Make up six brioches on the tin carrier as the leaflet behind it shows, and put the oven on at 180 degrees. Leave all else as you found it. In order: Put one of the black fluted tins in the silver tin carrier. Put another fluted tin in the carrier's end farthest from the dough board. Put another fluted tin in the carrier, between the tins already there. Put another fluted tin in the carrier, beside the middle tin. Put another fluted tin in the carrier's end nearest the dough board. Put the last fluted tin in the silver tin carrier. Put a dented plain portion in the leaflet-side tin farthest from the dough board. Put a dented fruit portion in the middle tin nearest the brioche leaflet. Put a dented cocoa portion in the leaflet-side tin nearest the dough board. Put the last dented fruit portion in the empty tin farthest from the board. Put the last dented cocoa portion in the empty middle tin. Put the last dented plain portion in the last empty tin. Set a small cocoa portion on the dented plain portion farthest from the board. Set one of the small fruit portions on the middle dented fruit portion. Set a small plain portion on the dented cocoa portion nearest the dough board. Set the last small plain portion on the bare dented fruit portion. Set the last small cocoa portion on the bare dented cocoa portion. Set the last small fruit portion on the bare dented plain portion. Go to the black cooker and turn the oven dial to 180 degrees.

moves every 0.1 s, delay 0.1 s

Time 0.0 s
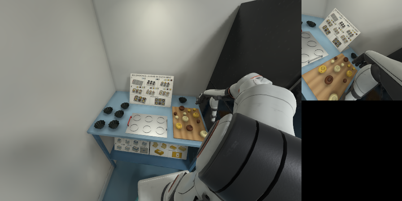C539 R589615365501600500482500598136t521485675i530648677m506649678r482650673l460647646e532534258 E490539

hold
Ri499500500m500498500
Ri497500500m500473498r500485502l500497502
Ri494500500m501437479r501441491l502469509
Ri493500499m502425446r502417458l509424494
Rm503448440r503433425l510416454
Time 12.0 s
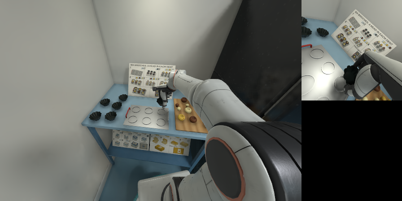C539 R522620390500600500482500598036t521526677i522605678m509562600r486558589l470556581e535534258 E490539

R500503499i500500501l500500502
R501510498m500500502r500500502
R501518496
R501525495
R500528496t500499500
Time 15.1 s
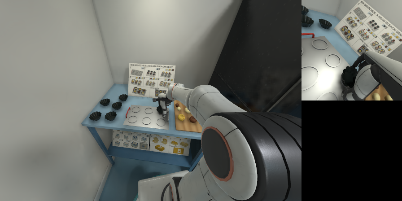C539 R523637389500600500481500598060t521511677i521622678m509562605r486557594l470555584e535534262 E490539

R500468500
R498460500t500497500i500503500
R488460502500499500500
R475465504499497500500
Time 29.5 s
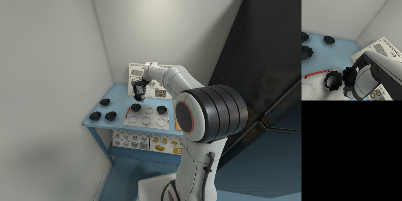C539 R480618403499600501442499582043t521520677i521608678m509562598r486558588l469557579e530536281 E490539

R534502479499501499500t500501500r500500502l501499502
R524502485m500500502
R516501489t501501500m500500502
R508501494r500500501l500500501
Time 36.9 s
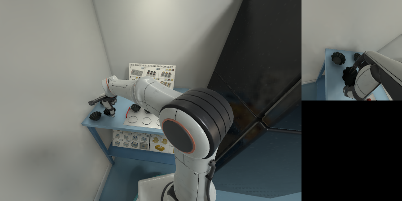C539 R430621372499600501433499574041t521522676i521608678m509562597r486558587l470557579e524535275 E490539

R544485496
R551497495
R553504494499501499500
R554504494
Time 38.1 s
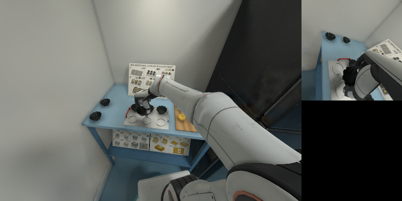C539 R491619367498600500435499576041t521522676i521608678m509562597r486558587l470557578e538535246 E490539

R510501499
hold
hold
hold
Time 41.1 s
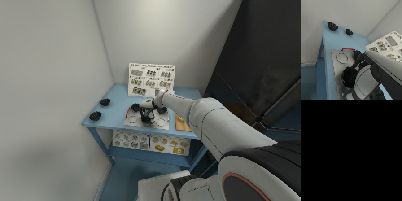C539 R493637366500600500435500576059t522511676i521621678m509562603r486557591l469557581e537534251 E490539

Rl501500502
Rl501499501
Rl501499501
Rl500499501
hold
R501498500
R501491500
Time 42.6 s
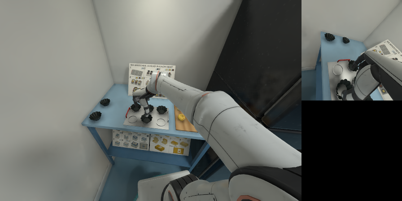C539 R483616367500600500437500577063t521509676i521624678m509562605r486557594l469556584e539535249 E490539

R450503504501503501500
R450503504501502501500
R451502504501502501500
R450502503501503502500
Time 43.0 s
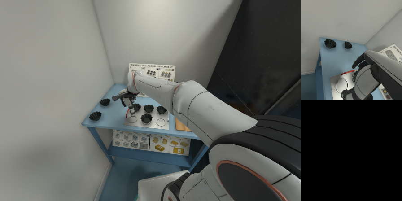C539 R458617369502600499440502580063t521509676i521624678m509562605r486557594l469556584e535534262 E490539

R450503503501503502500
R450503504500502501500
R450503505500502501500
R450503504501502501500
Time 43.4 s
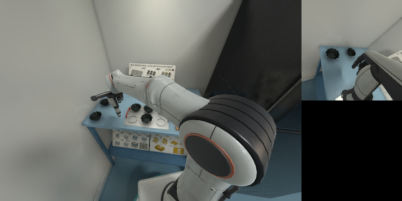C539 R436618371502600499444502583063t521509676i521624678m509562605r486557594l469556584e524535273 E490539

R450503503501502502500
R451502504501503502500
R455502504
R460502503501502501500
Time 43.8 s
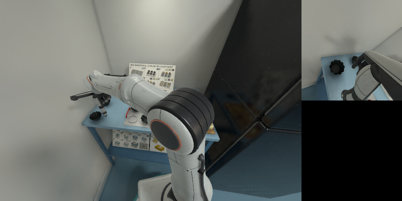C539 R414619373501600499447501585063t522509676i521624678m509562605r486557594l469556584e511540282 E490539

R467502502
R476501501501501501500
R485500501
R494499500
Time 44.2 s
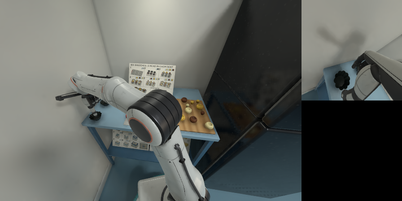C539 R400620373501600500449501586063t522509676i521624678m509562605r486557594l469556584e503544286 E490539

R499499500500500501500
hold
hold
hold
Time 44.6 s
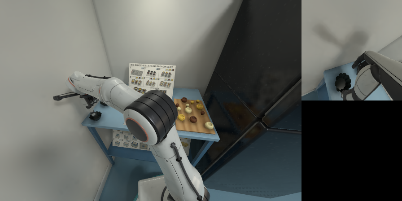C539 R399620374501600500449501586063t521509676i521624678m509562605r486557594l469556584e502544287 E490539

hold
R502498499
hold
R501498499
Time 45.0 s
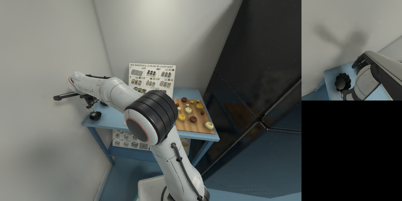C539 R399620374500600500449500586063t521509676i521624678m509562605r486557594l469556584e502544286 E490539

hold
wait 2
R502505498
R503513497
R503520496
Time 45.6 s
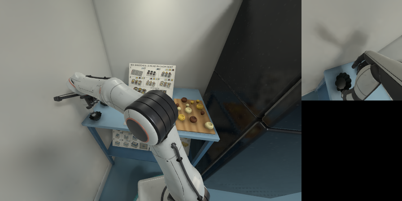C539 R399623373501600500449501586063t521509676i521624678m509562605r486557594l469556584e502544286 E490539

R503523496
R503524497
R502521498t500505500i500496500
R502517499t500511500i500491500
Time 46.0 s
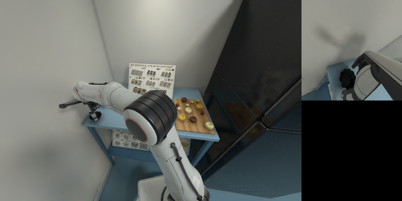C539 R400633372500600500449501586062t522510676i521623678m509562605r486557594l469556584e502544287 E490539

R501511499t500514500i500487500
R501505499t500502500i500499500
Rt500503500i501497500m500500498r500500498l501500499
Rt500500501i500497500m500500501r499500500l501500501
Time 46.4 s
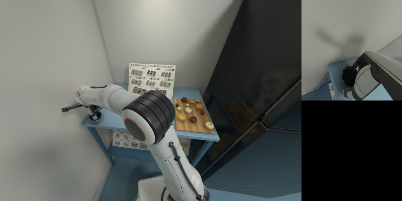C539 R400637372500600500449500586048t522519676i521615678m509562604r486557593l470556584e501545287 E490539

Rt500504500i500495500r500500501
R501498500t500501500i500499500m500500501r500500501l500500501
Rt500504500i500497500m500500497r500500498l500500498
R501497499m500499495r500500496l500500496
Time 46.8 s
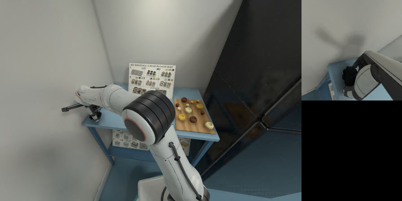C539 R400637372500600500449500586044t522522676i521611678m509562605r486557594l470556585e501545287 E490539

R501490499t500504500i500496500m500500495r500500496
R501480499t500504500i500496500m500500496r500500496l501501497
R502467500500500501500m500500497r500501497l501501497
R504458499m500500498r500501497
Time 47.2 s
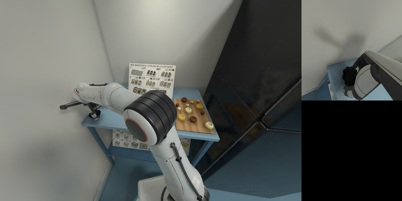C539 R400629372500600500449500586042t522523677i521610678m509562599r486557588l470557579e503543286 E490539

R516458498500499500500i501496500
R530467497500498500500
R543482497500497500500
R550495496500497500500
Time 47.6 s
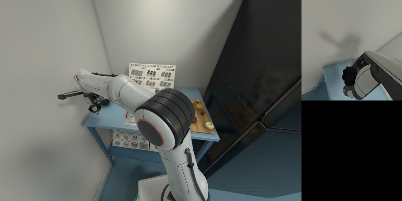C539 R412615371499600501447499585042t522523677i522610678m509562598r486558587l470557578e513539280 E490539

R552501495500497500500
R553501495499497500500
R552501496499497499500
R552502496499497499500
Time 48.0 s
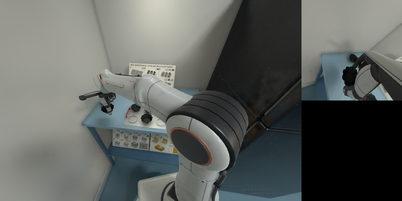C539 R432616370498600501443499582042t522523677i522610678m509562598r486558587l470557578e524535273 E490539

R551501495499497499500
R553501496500496499500
R552501496500496499500
R552501496499497499500
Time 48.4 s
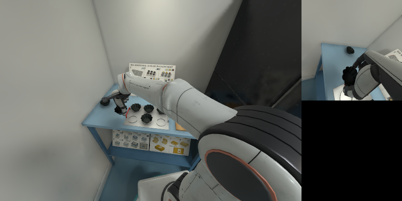C539 R457617368499600501438498578042t521523677i522610678m509562598r486558587l470557578e537534259 E490539

R551501496499497499500
R552501496499497499500
R552501496499497499500
R552501496499497499500
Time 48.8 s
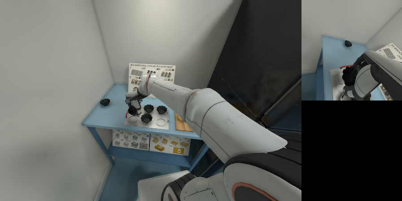C539 R477618367498600501435498576042t522523677i522610678m509562598r486558587l470557578e539534251 E490539

R552502496499497499500
R551502497499496499500
R551501497499496498500
R550502497499497498500
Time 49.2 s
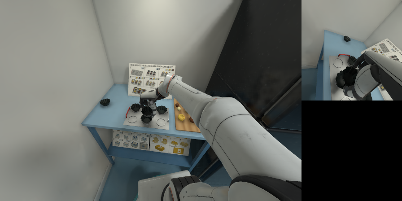C539 R499619365498600501431498572042t521523677i522610678m509562598r486558587l470557578e537535244 E490539

R544501497499498499500
R536501498499498499500
R526501498498498498500
R517501499
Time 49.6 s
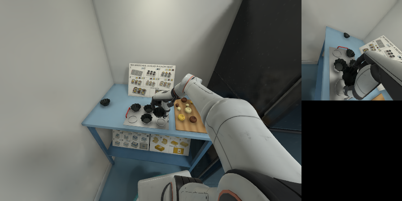C539 R518619364498600501428498569042t521523677i522610678m509562598r486558587l470557578e532536244 E490539

R509500500
hold
hold
hold
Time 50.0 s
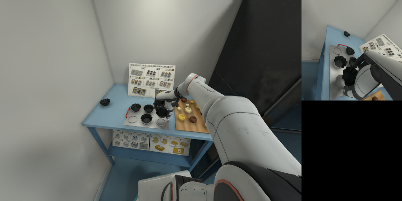C539 R520620364499600500428499569042t521523677i522610678m509562598r486558587l470557578e532535245 E490539

hold
R500500500
R500501500
R500501500
hold
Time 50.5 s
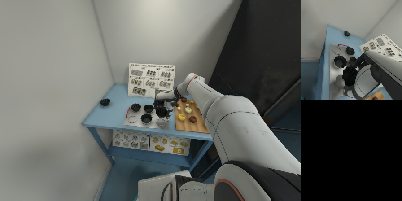C539 R520620364500600500428500569042t521523677i522610678m509562598r486558587l470557578e532535245 E490539

hold
R500507499
R501515499501499500500t501504499m500500499
R501523499
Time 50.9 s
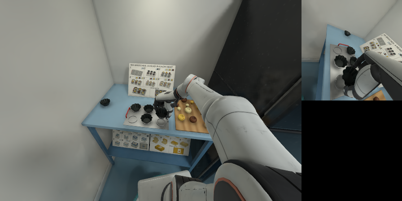C539 R520623363500600500427500569041t522523677i522610678m509562597r486558587l470557578e532535246 E490539

R501528499
R500526499
R500520499
R500515499
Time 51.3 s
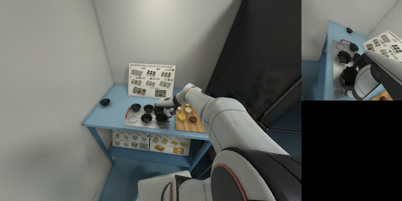C539 R520633363500600500427500568041t522524676i522610678m509562597r486558587l470557578e533535249 E490539

R501511500t501502500i500497499
Rt500501500i500499500
Rt500499500i500502500
Rt500498500i500503500
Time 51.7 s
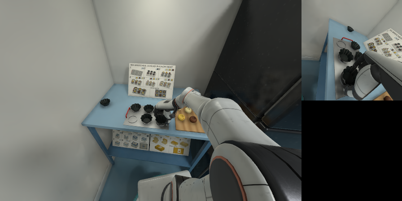C539 R520637363500600500427499569040t523524676i522609678m509562597r486558587l470557578e533534251 E490539

Rt500497500i500503500
Rt500496500i500503500
Rt499494500i500506500m500500501r500500501l500500501
Rt499490500i500509500m500500505r500500503l500499502
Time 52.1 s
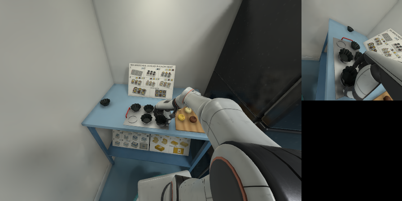C539 R520637363500600501427499569047t522519676i522614678m509562597r486558587l470557578e533534250 E490539

Rm500500506
Rm500500506r500500503l500500502
Rr500500503l500500502
Rm500500502r499500503l500500502
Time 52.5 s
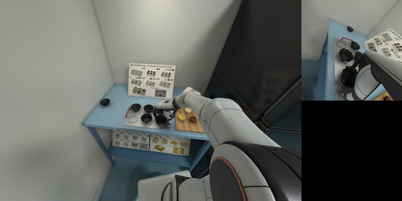C539 R520637363500600501427499569059t521512676i522621678m509562604r486558591l469556581e533534250 E490539

Rr499500503l500500503
Rl501500502
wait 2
R500490500
R500479500
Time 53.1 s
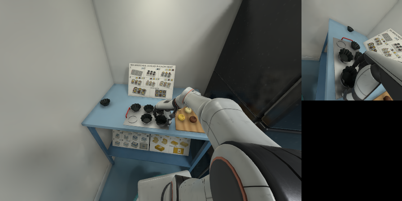C539 R520637363500600501427499569059t521511676i522621678m509562605r485558594l470556584e533534250 E490539

R500464500
R497456502t500498501i500502500
R484460508499500499500t500497501i500503500
R469471514
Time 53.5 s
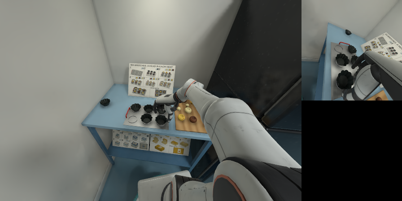C539 R519621364500600501427499569061t521510677i522622678m509562605r485558594l470556584e533535245 E490539

R457486519t500499500
R453497520
R450502521
R450502521
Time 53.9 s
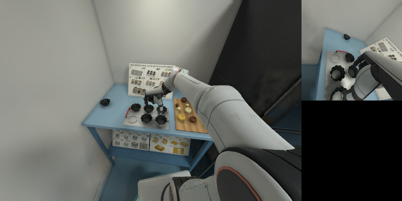C539 R500616372501600499427502569063t521508677i522624678m509562605r485558594l470556584e536534254 E490539

R450502521
R450503522
R451503522
R451502521
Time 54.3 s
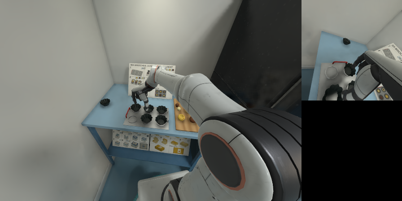C539 R480617380502600499427502569063t521508677i522624678m509562605r485558594l470556584e534534265 E490539

R451502520
R451502521
R451502521
R451502521
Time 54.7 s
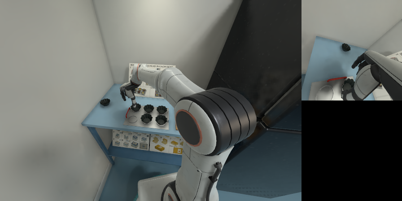C539 R456618391501600499427502569063t521508677i522624678m509562605r485558594l470556584e525537283 E490539

R451502521
R451502521
R452502521501500501500
R452502521
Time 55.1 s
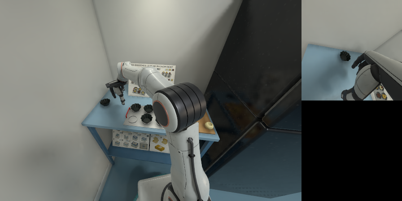C539 R434619400501600499427502569063t521508677i522624678m509562605r485558594l470556584e513544297 E490539

R452502521
R452502521
R459502518
R465501515
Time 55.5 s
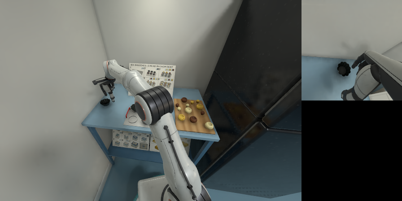C539 R412620409502600499427502569063t521508677i522624678m509562605r485558594l470556584e499557309 E490539

R475500512
R484500507
R493499504
R499499501
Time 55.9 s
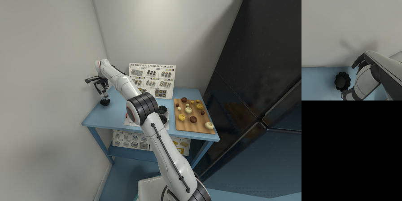C539 R402620414501600499427501569063t521508677i522624678m509562605r485558594l470556584e493565315 E490539

hold
hold
hold
hold
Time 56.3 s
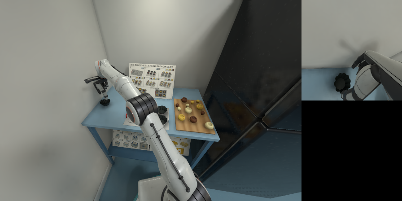C539 R402620414500600500427501569063t521508677i522624678m509562605r485558594l470556584e493565314 E490539

R502498499
R502497499
hold
hold
hold
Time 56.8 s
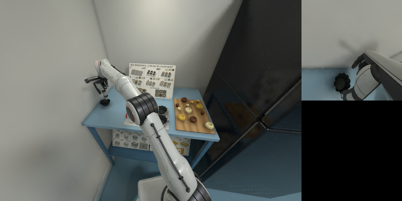C539 R402620414500600500427500569063t521508677i522624678m509562605r485558594l470556584e494564314 E490539

R502505498
R503513497
R503520496
R503523496500500501500
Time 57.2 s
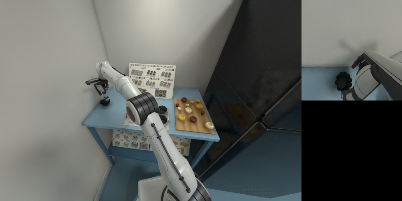C539 R403624413500600500427500569063t521508677i522624678m509562605r485558594l470556584e494564314 E490539

R503523496
R503521498t500502500i500497500
R502516499t500507500i500492500
R501512499t500511500i500488500
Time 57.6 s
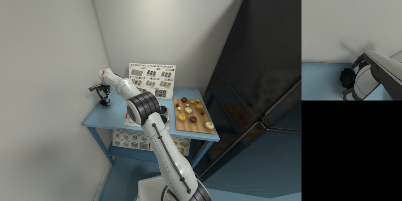C539 R403635412500600500427500569059t521511677i522620678m509562605r485558594l470556584e495562313 E490539

Rt500511500i500488500
Rt500510500i500495500
Rt500502500i500497500
Rt500498500i500499500
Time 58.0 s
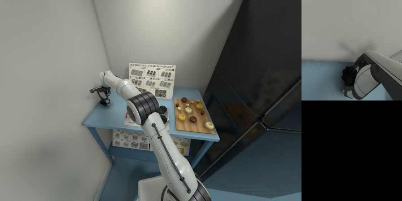C539 R403637412500600500427500569043t521522677i522611678m509562605r485558594l470556584e495562313 E490539

Rt500500499i500495500m500500499r500500498l500500499
Rm500500496r500500496l500500497
R501497499t500505500i500495500m500500495r500500496l501500496
R501489499t500505500m500500495r500500496l501501496
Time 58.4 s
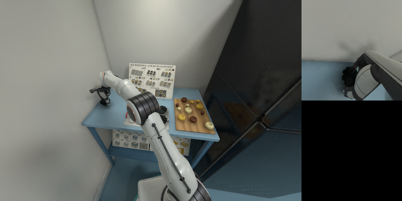C539 R403637412500600500427500569043t521521676i522607678m509562601r486557590l470556581e495562313 E490539

R501478499t500505500i500496499m500500496r500501496
R501465499t500503500m500500498
R504457498i500497500r500501499
R516460490500503499500t500502500i500498500m500500501r500500501l500499501
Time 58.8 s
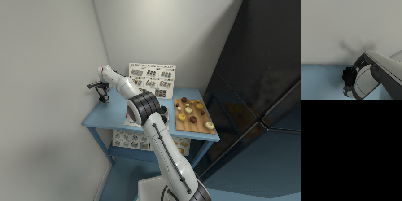C539 R404623412499600500427500569041t521522677i521607678m509562598r486558587l470557579e496561312 E490539

R528470481500506499500m500500502r500500502l500499502
R536484474500507500500m500500503
R541496472500508500500t500501500i500498500m500500503r500500502l501500502
R544503471500509499500
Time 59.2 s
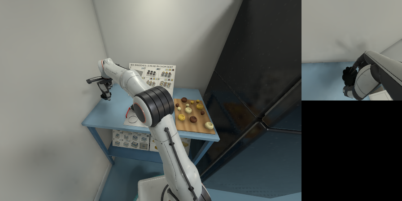C539 R416615404499600501434499575041t521522677i521607678m509562600r486558589l469556581e504550303 E490539

R545503470499509498500m500500502r500499502
R545503469499509499500l500500501
R544503469499509499500
R544503469499509498500
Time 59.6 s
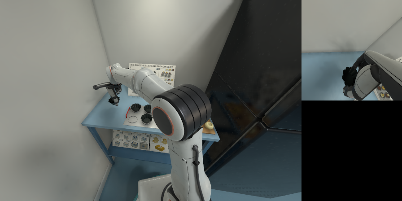C539 R437617390498600501447498585042t521521677i521607678m509562603r486557591l469556582e521537282 E490539

R544502470499509498500m500500501l501500501
R544503470499509498500
R544503470499509498500
R539502474499508498500
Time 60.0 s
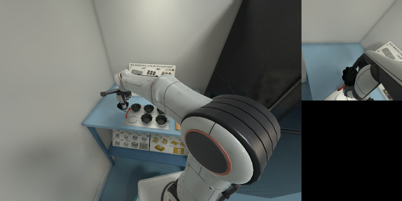C539 R456619377499600501459498591042t521521677i521607678m509562603r486557592l470556583e533534265 E490539

R533502479499506498500
R524502484498504498500
R516501489498503499500
R508501494
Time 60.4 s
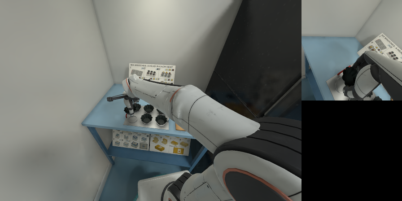C539 R467619370499600501466499594042t521521677i521607678m509562603r486557592l470556583e539534256 E490539

hold
R501500500
R501499500500500499500
hold
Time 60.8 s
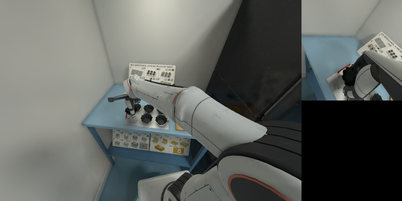C539 R468620369500600500466500594042t521521677i521607678m509562603r486557592l470556583e539534255 E490539

hold
R500500500
hold
R500503500
